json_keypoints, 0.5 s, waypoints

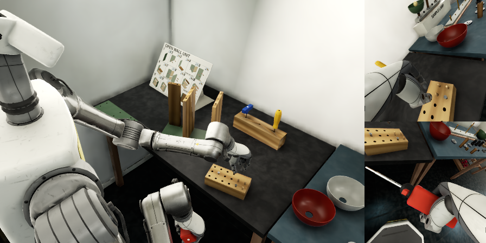R 372 -86 827, -30 25 -92, 76 -52 -39, 0, tips 17 40 129, 24 57 132, 6 49 130, -11 56 129. L 706 29 860, 0 0 -100, -97 25 0, 5, tips 16 -35 134, 17 -66 136, 7 -47 80, -10 -43 71. Base. Camera 96 -550 1736, 40 68 -61, 87 -50 0
{"right": {"points": [408.4, -116.4, 937.6, 364.8, -81.2, 831.1, 380.0, -91.7, 823.3], "thumb": [17.3, 40.3, 128.9], "index": [23.8, 56.9, 131.6], "middle": [6.2, 49.1, 130.2], "ring": [-11.2, 56.1, 129.2]}, "left": {"points": [706.0, 29.5, 979.9, 693.5, 32.5, 859.9, 717.5, 26.3, 859.8], "thumb": [16.0, -35.3, 134.2], "index": [16.9, -65.9, 135.9], "middle": [7.2, -46.7, 79.8], "ring": [-10.3, -43.0, 70.8]}, "base": [0.0, 0.0, 0.000]}

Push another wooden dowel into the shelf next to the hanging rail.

{"right": {"points": [408.3, -116.0, 937.6, 364.6, -80.3, 831.3, 379.7, -90.8, 823.4], "thumb": [11.2, 61.6, 121.3], "index": [21.9, 44.5, 126.6], "middle": [6.0, 49.3, 129.9], "ring": [-11.6, 54.7, 128.5]}, "left": {"points": [707.2, 19.5, 967.9, 694.9, 22.4, 847.9, 718.6, 16.6, 847.8], "thumb": [16.5, -35.9, 134.3], "index": [16.9, -65.8, 135.9], "middle": [7.1, -46.6, 79.8], "ring": [-10.4, -43.2, 70.1]}, "base": [0.0, 0.1, 0.000]}
